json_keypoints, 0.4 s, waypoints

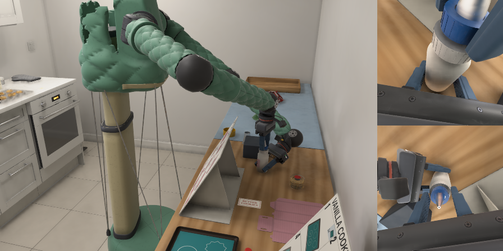R 657 -351 130, 0 0 -100, -53 -85 0, 42. L 650 -354 25, -74 -43 -52, -50 87 0, 49. Base. Camera 440 -1715 774, -9 92 -37, 100 9 -2
{"right": {"points": [657.3, -351.0, 249.9, 673.7, -324.5, 130.0, 641.2, -376.9, 129.8]}, "left": {"points": [738.5, -302.5, 87.8, 632.7, -323.8, 25.0, 667.0, -383.5, 25.3]}, "base": [0.0, 0.0, 0.000]}

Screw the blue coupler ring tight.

{"right": {"points": [657.0, -350.9, 250.0, 668.7, -331.0, 130.0, 645.1, -370.2, 129.9]}, "left": {"points": [738.9, -302.9, 88.6, 635.4, -328.0, 26.0, 664.5, -379.3, 26.0]}, "base": [0.3, -0.1, 0.000]}
